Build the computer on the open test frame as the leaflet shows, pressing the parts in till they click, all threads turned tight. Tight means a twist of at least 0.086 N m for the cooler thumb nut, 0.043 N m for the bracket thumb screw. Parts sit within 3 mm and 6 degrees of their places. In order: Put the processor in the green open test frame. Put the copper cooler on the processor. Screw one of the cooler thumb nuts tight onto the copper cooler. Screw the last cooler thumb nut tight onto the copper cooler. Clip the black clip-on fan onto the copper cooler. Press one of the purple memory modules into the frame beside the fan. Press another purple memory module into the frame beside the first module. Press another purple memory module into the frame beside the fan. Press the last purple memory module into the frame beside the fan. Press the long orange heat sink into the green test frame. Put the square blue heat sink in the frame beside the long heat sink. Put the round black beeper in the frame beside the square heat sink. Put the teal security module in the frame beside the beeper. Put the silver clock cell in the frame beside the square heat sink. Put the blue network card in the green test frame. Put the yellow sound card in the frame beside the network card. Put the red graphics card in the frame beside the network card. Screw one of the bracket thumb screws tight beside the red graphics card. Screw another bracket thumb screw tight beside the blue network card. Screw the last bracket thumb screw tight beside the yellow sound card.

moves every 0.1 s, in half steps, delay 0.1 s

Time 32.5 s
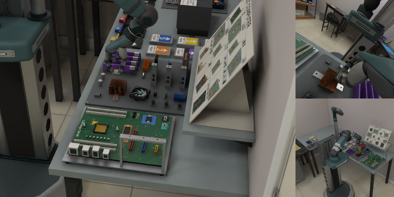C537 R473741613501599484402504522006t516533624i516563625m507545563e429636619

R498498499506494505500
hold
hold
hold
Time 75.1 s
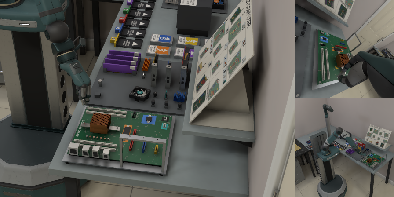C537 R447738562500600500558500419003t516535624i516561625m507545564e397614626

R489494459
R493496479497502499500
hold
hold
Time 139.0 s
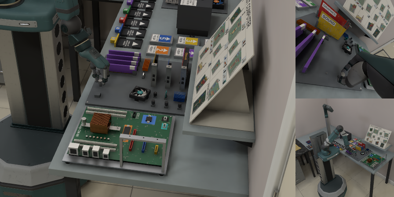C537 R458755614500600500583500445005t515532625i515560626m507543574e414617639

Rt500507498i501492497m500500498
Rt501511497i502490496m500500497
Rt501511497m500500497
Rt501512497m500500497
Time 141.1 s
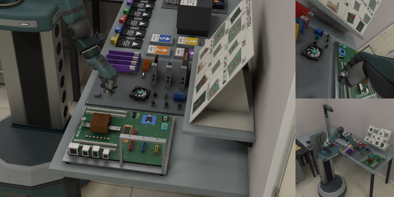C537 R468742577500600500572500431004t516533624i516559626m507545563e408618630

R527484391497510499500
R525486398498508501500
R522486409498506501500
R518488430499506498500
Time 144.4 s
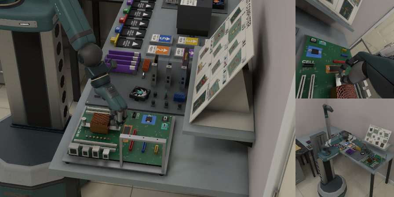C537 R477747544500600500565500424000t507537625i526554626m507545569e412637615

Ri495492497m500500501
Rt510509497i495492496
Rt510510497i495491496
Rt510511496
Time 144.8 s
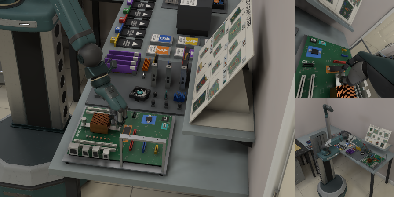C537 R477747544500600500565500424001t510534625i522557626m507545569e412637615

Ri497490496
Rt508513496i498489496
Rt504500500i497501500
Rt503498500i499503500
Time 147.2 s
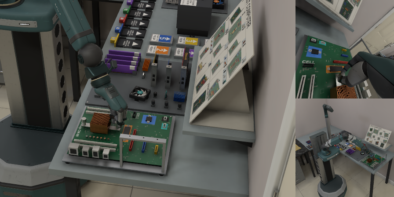C537 R477747544500600500565500424004t515532625i516559626m507545570e412637615

Ri500505500
Rt497498500i504503500
Rt491501500i509500500
R497500499t487504500i511496500
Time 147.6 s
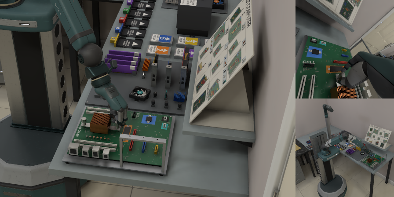C537 R478747544500600500565500424010t515529625i518563626m507545570e412637615

Rt489506500i509494500
Rt496507499i503493499
Rt504509499i498490498
Rt509511498i494488497
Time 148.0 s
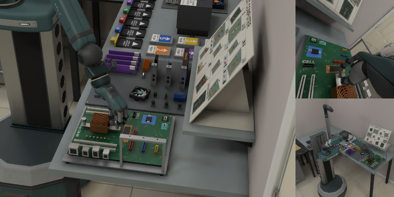C537 R477747544500600500565500424000t504536624i528556625m507545570e412637615

R500498500t510507499i495492497
hold
Rt510507499i496493497
Rt510508498i496492497
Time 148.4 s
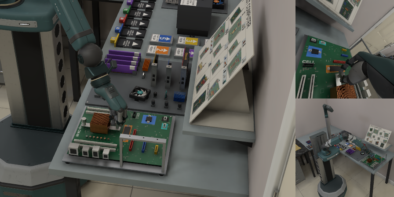C537 R477747544500600500565500424000t508536625i525555626m507545570e412637615

Rt510509497i496491496
Ri496491496
R501500502t510511496i496490496
Ri496489496
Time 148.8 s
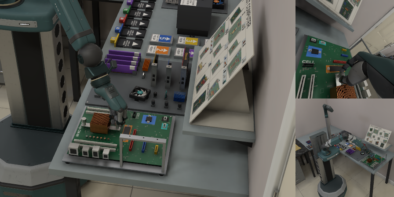C537 R477747544500600500565500424002t511534625i521557626m507545570e412637615

Rt509512496
Rt505500500i498501500
Rt504497500i499503500
Rt502496499i499505499
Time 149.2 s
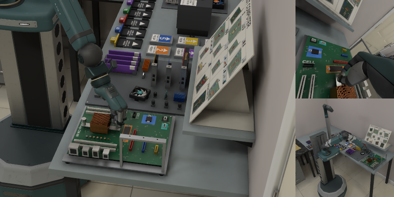C537 R477747544500600500565500424006t517532625i516560626m507545570e412637615

Rt498497499i501503499
Rt493499500i507501500
Rt488503500i511497500
R499500498t488506500i511495500
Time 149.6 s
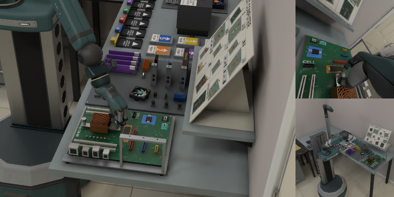C537 R477747544500600500565500424010t513529624i520563626m507545570e412637615

Rt493506500i506494500
R497500499t501508500i499492499
Rt508511498i495489497
Rt509511498i494488496
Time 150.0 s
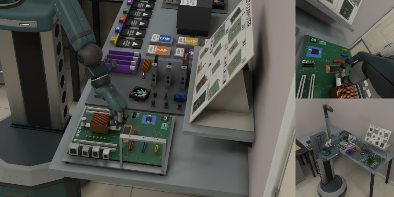C537 R477747544500600500565500424000t505537625i527555625m507545570e412637615

Rt510506499i496492498
Ri496492497
Rt510507498i496492497
R501500502t510508497i495492496
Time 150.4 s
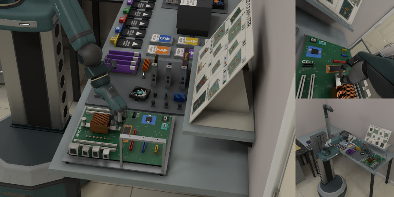C537 R477747544500600500565500424000t508536625i525555626m507545570e412637615

Rt510509497i495491496
Rt510510497i495491496
Rt510511496i496490496
hold
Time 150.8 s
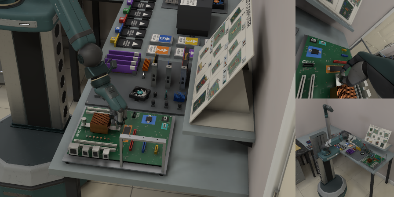C537 R477747544500600500565500424003t512534625i519558626m507545570e412637615

hold
Rt504499500i499502500
Rt503496500i499505500
Rt501496500i500505500
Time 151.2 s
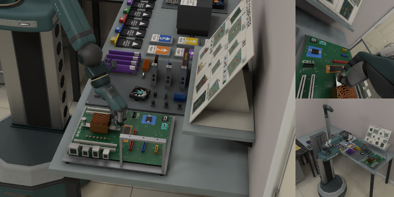C537 R477747544500600500565500424006t517531625i516561626m507545570e412637615

Rt495498500i504502500
Rt490501500i510499500
R499498498t488505500i512495500
Rt491506500i509494500
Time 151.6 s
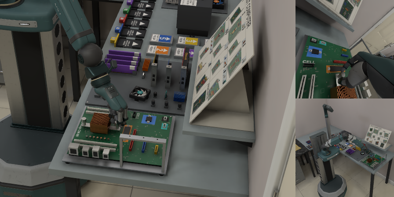C537 R477747544500600500565500424008t510530625i523562626m507545570e412637615

Rt498507499i502492499
Rt505510498i496490497
Rt509511498i494488496
R500500500t510507499i495492497
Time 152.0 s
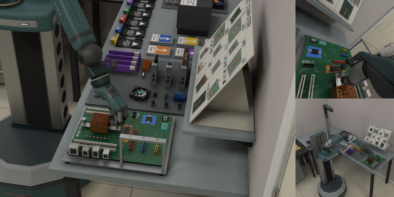C537 R477747544500600500565500424000t506537624i527553625m507545570e412637615

hold
Ri495493497
Rt510508498
Rt510509497i495492496
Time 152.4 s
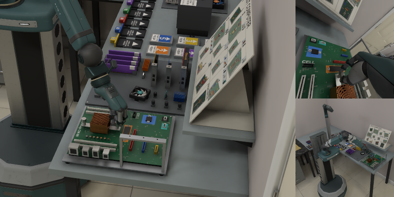C537 R477747544500600500565500424000t508535625i524555626m507545570e412637615

Rt510510496i496491496
Rt510511496i496490496
R500500500
Rt508513496
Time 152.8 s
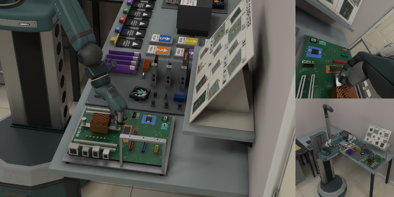C537 R477747544500600500565500424004t514533625i518558626m507545570e412637615

Rt504500500i498501500
Rt503497500i498504500
Rt502496500i499505500
Rt498497500i503504500
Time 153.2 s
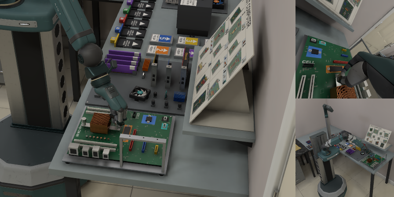C537 R477747544500600500565500424008t517530625i516561626m507545570e412637615

Rt492500500i508501500
Rt488504500i511497500
Rt488506500i510494500
Rt495507499i505493499
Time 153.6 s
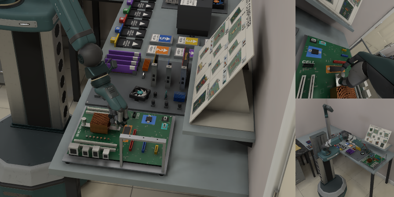C537 R478747544500600500565500424007t508531625i525561626m507545570e412637615

R498500501t502509499i498491498
Rt508511498i494489497
Rt510508499
Rt510507499
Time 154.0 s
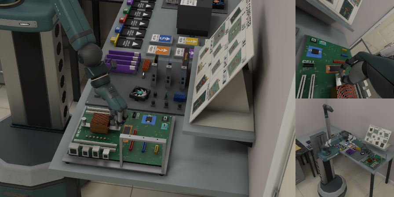C537 R477747544500600500565500424000t506538624i526554625m507545570e412637615

Ri496493497
Rt510508498
Rt510508497i495492496
R500500500t510509496i495491496
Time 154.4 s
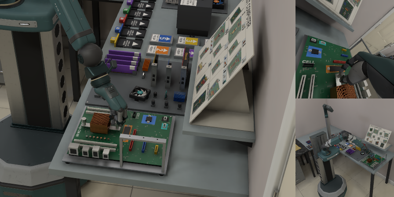C537 R477747544500600500565500424000t509535625i523556626m507545570e412637615

Rt510510496
Ri497490496
Rt508513496i498489496
Rt504500500i497501500
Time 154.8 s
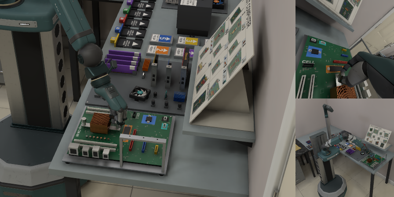C537 R477747544500600500565500424003t514533625i518558626m507545570e412637615

Rt503498500i498503500
Rt502496500i499505500
R500500500t499497500i501504500
Rt494499500i506502500
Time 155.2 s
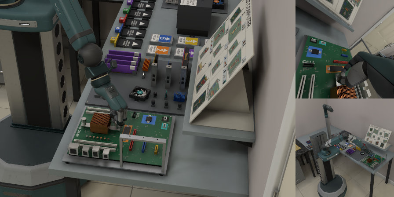C537 R477747544500600500565500424009t517529625i515563626m507545570e412637615

Rt489502500i511498500
Rt488505500i512495500
Rt492507499i507493499
R497500499t499508499i500492499
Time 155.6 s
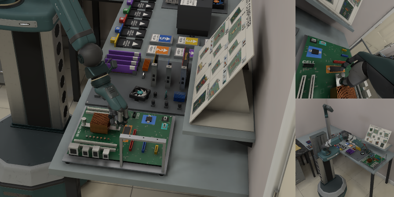C537 R478747544500600500565500424005t506532625i528560626m507545570e412637615

Rt506510499i495489498
Rt509511498i494488497
Rt510507499i496492497
Ri496493497
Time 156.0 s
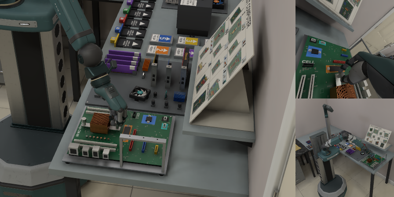C537 R477747544500600500565500424000t506538624i526554626m507545570e412637615

Rt510507498
Rt510508497i495492496
R501500502t510508497i495491496
Rt510509497i495491496
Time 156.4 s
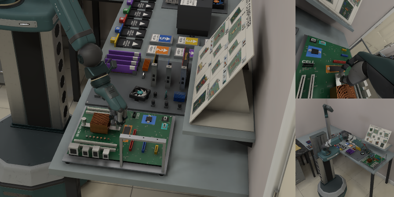C537 R477747544500600500565500424000t509535624i523556626m507545570e412637615

Rt510511497
Rt510512496i498489496
hold
Rt505499500i498501500
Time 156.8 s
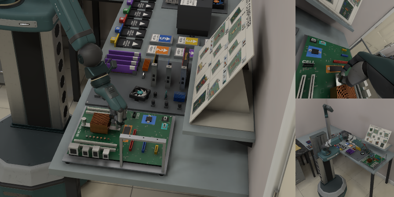C537 R477747544500600500565500424003t514533625i517558626m507545570e412637615

Rt504496500i499504500
Rt503496500i500505500
Rt497497500i504503500
Rt491500500i509500500
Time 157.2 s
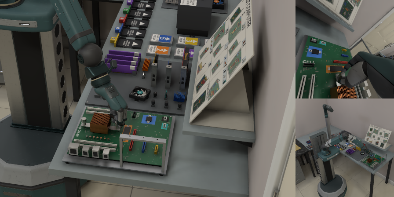C537 R477747544500600500565500424009t517530625i516562626m507545570e412637615

Rt487504500i511496500
R499500498t489506500i509494500
Rt496507499i503493499
Rt504509499i497490498
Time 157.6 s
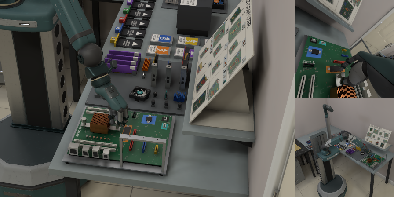C537 R477747544500600500565500424003t504533625i528559626m507545570e412637615

Rt509511498i494488496
Rt510507499i495492497
hold
Rt509507498i496493497
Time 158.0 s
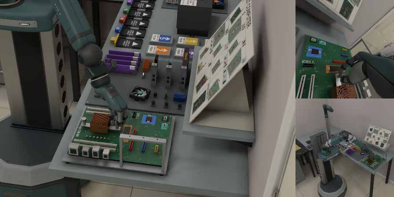C537 R477747544500600500565500424000t507537625i525554626m507545570e412637615

Rt510508498i496492497
R501498502t510509497i496492496
Rt511510497i496491496
Ri496490496
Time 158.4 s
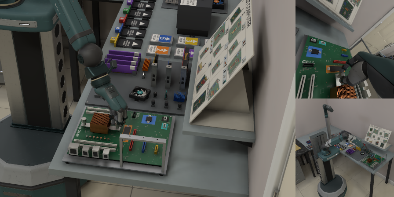C537 R477747544500600500565500424001t509535625i522557626m507545570e412637615

Rt510511496
Rt509512496i498489496
Rt505500500i497501500
Rt504497500i498503500
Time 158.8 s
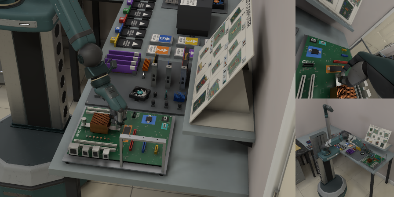C537 R477747544500600500565500424004t514533625i517558626m507545570e412637615

Rt503496500i499505500
R500500500t499497499i502503499
Rt493499500i507501500
R497500499t488503500i511498500
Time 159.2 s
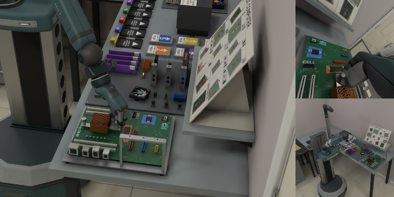C537 R478747544500600500565500424010t514529624i518563626m507545570e412637615

Rt488506500i511495500
Rt493507500i506494500
Rt501508499i500491499
Rt508511498i495488497
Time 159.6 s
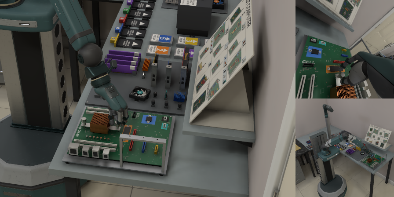C537 R477747544500600500565500424000t504536625i528556626m507545570e412637615

Rt509511498i494488496
Rt509506499i495492497
Rt509506499
Rt510507498i495492497
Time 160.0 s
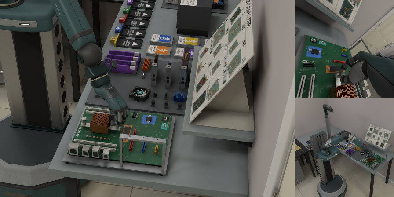C537 R477747544500600500565500424000t507537625i525554626m507545570e412637615

Rt510508497i495492496
R501500502t511509497
Rt511510497i496491496
Rt510511496
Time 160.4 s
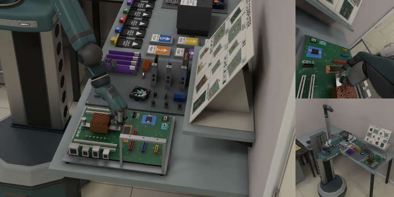C537 R477747544500600500565500424002t510534625i521557626m507545570e412637615

Rt509512496i497489496
hold
Rt503498500i498502500
Rt502496500i499505500
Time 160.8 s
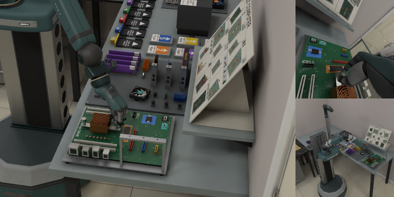C537 R477747544500600500565500424004t516533625i516558626m507545570e412637615

Rt501496500i501505500
Rt496498500i505503500
Rt490501500i510499500
R497500499t487505500i511495500
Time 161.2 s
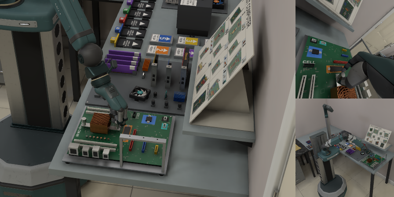C537 R478747544500600500565500424010t512529625i521563626m507545570e412637615

Rt491506500i508493500
Rt498507499i502492499
Rt505509499i496490498
Rt509511498i494488496
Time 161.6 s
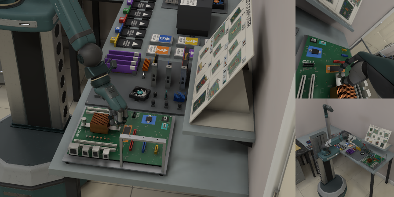C537 R477747544500600500565500424000t505536624i528555626m507545570e412637615

Rt509507499i495492497
Rt509506499
Rt509506498i496493497
Ri496492496
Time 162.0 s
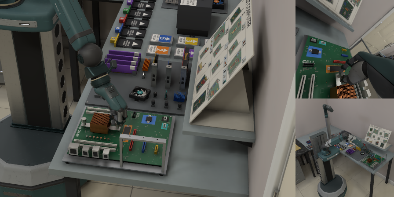C537 R477747544500600500565500424000t508537625i525555626m507545570e412637615

Rt509508497i495491496
Rt509510497
R500500500t509511496i496490496
Rt508512496
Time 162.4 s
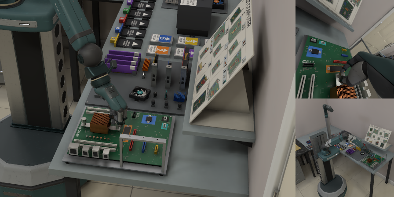C537 R477747544500600500565500424002t512534625i520558626m507545570e412637615

Rt508512496
R500498500t504499500i498501500
Rt503496500i498504500
Rt502496500i499505500
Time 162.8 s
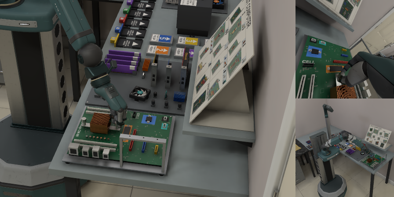C537 R477747544500600500565500424005t516532625i516560626m507545570e412637615

R500500500t497497500i502503500
Rt492500500i508500500
Rt488504500i512496500
Rt489506500i511495500
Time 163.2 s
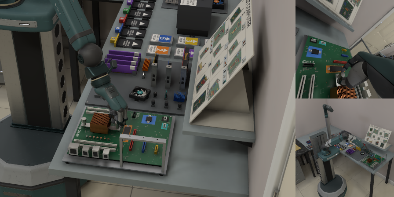C537 R477747544500600500565500424009t512529625i521562626m507545570e412637615

Rt495507499i505494499
R497500499t502509499i498491498
Rt508511498i494488497
Rt510508499
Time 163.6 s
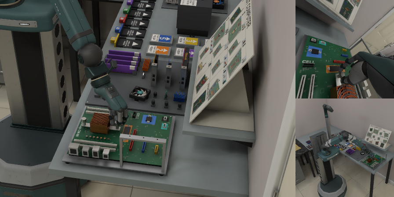C537 R477747544500600500565500424000t506537624i527554625m507545570e412637615

Ri495493498
Rt509507499i495493497
R500500500t509508498
Rt510509497i496492496
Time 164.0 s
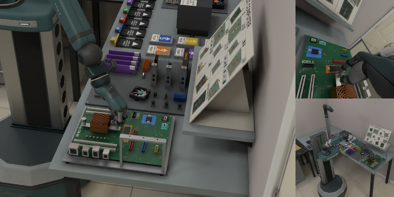C537 R477747544500600500565500424000t508536625i524555626m507545570e412637615

Rt510510496i496491496
Rt510511496i496490496
Ri497489496
R501500502t508512496i498489496
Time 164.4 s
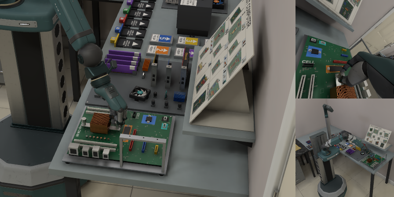C537 R477747544500600500565500424003t513533625i518558626m507545570e412637615

Rt504500500i497501500
Rt503498500i498503500
Rt502496500i499505500
Rt499497499i501504499
